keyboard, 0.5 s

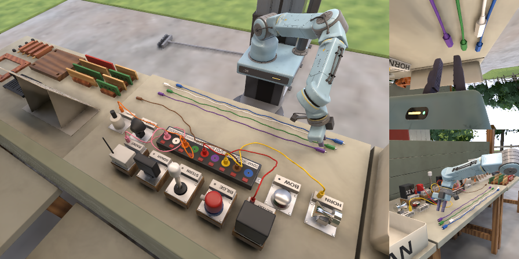R 416 703 499, 38 90 -22, 51 0 86, 23. Camera 768, -7 77 63, 100 9 0

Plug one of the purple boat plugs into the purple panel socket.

> d2 f13 s1
